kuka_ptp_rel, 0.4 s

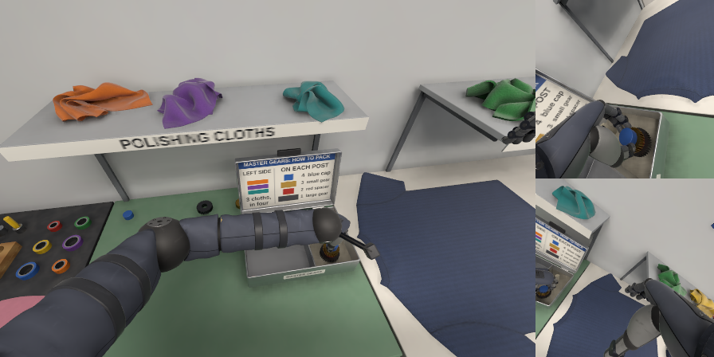R joints 28 89 9 114 89 -89 23, 428 -436 448, 0 0 -100, 100 0 0, 96, tips 15 -12 123, 21 106 124, 4 106 125, -13 107 122, -28 104 102. L joints 62 -3 -89 78 32 -62 54, 498 -189 83, 0 0 -100, -81 59 0, 24, tips 15 -27 124, 23 -65 125, 5 -67 125, -10 -43 56, -22 -42 50. Torso joints 762. Head 0 43. Camera 133 -1 678, 73 0 -68, 0 -100 0

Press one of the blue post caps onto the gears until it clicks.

R: PTP_REL {A1 0.01, A2 -0.06, A3 0.02, A4 -0.01, A5 -0.03, A6 -0.05, A7 -0.02}
L: PTP_REL {A1 -0.25, A2 -0.08, A3 -0.12, A4 -0.31, A5 -0.23, A6 0.28, A7 0.00}
L: GRIP(8.9)
